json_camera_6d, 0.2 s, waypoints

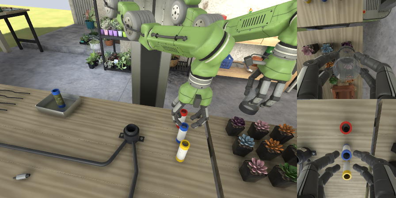R 131 71 486, -5 77 63, 99 14 -9, 30, tips 18 -23 147, 18 23 147, -18 23 146, -18 -23 146. L 366 -3 484, -5 77 63, 27 -60 75, 35, tips 19 26 146, 18 -26 146, -18 -25 146, -18 26 146. Base. Camera 477, 5 -77 -63
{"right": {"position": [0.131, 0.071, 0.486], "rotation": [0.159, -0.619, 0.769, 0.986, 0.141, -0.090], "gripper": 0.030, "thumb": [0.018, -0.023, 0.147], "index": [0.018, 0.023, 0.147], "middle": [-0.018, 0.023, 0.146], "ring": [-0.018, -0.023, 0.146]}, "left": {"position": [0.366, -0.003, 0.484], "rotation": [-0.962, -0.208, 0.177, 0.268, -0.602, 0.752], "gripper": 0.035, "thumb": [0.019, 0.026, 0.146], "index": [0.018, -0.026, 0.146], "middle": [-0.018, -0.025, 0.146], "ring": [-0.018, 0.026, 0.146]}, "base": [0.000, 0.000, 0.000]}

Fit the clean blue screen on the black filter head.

{"right": {"position": [0.130, 0.094, 0.504], "rotation": [0.168, -0.617, 0.769, 0.985, 0.145, -0.098], "gripper": 0.017, "thumb": [0.018, -0.014, 0.147], "index": [0.018, 0.016, 0.147], "middle": [-0.018, 0.017, 0.146], "ring": [-0.018, -0.018, 0.146]}, "left": {"position": [0.366, -0.003, 0.483], "rotation": [-0.965, -0.201, 0.170, 0.259, -0.603, 0.754], "gripper": 0.021, "thumb": [0.018, 0.015, 0.143], "index": [0.019, -0.009, 0.141], "middle": [-0.017, -0.009, 0.141], "ring": [-0.017, 0.007, 0.140]}, "base": [0.000, 0.000, 0.000]}
